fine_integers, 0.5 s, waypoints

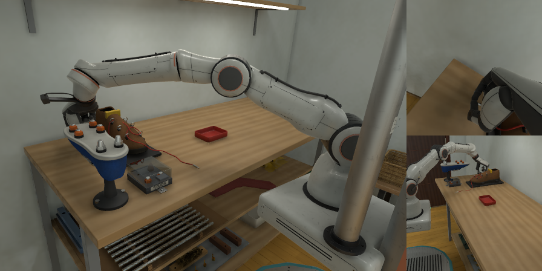R 703 558 31, 0 1 -100, 100 2 0, 0, tips 24 56 154, 27 74 156, 9 63 92, -14 60 82, -31 59 74. Base. Camera -268 726 445, 75 -55 -37, -58 -82 4
70280,55771,3138,-21901,-22428,-26,0,2434,5620,15445,2693,7378,15643,927,6334,9200,-1394,6037,8224,-3108,5882,7447,0,0,0

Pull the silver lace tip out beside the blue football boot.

70503,57983,113,-22087,-22269,-5,0,2445,5858,15301,2693,7178,15543,931,6212,9558,-1387,5876,8496,-2978,5720,7711,1,-13,0
